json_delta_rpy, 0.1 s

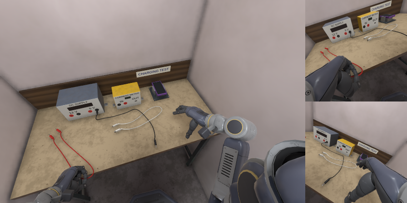R 381 -206 159, 16 34 -93, 96 17 23, 96, tips 15 -12 123, 21 106 124, 4 106 125, -13 107 122, -28 104 102. L 282 236 23, 3 -37 -93, -100 -9 0, 0, tips 18 -38 107, 19 -51 108, 7 -45 63, -10 -42 56, -22 -41 51. Base. Camera 107 -16 672, 64 -14 -76, -21 -98 0

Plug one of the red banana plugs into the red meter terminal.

{"right": {"position": {"x": -0.3, "y": -0.1, "z": 0.1}}, "left": {"position": {"x": -3.6, "y": -17.1, "z": -0.2}, "rotation": {"roll": -0.4, "pitch": 0.0, "yaw": -1.8}, "thumb": {"thumb_x": -1.0, "thumb_y": 3.9, "thumb_z": 3.0}, "index": {"index_x": -1.0, "index_y": -3.0, "index_z": 3.0}, "middle": {"middle_x": 0.0, "middle_y": -1.1, "middle_z": -1.1}, "little": {"little_x": -0.4, "little_y": -1.0, "little_z": -1.0}}}
